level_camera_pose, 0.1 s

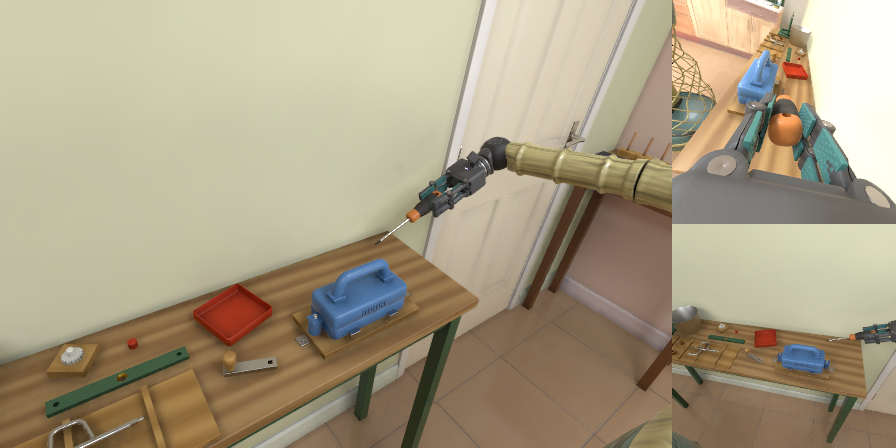R 273 462 861, -77 40 -50, -55 0 84, 33. Base. Camera 1514, 4 53 84, 100 -7 0
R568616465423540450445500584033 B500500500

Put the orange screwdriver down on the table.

R572627470420529448445500584000
